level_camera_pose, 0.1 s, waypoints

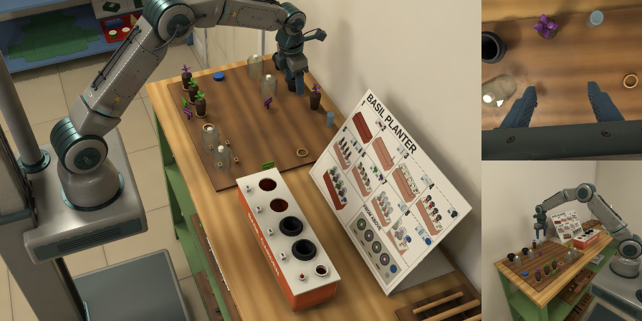R 142 1024 1276, 12 99 5, 36 0 -93, 64. Base. Camera 1174, -1 73 69, 100 1 0
R535756569512599505536500407064 B500500500

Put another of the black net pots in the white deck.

R537760588509599504536500407065
